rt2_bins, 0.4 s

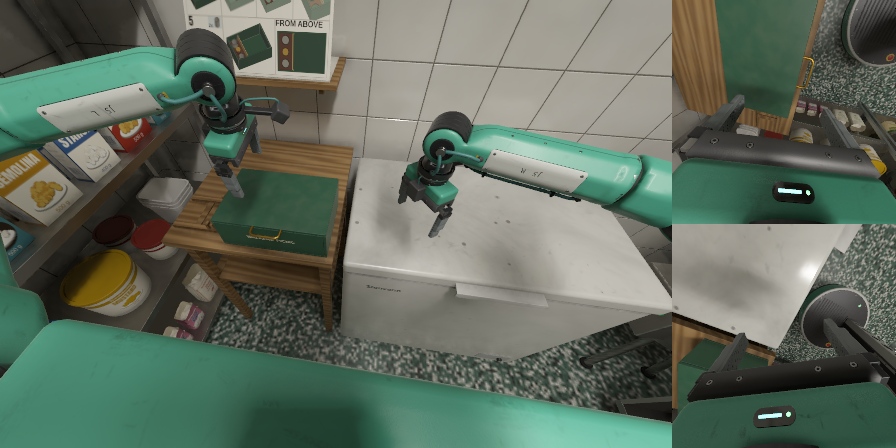R 548 -125 190, -1 0 -100, -82 -58 1, 110. L 513 259 311, 17 8 -98, -98 1 -17, 110. Base. Head 9 52. Camera 130 12 653, 61 9 -79, 15 -99 0

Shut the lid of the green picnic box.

1 128 128 128 128 128 128 0 128 128 128 128 128 128 0 128 128 128 128 128
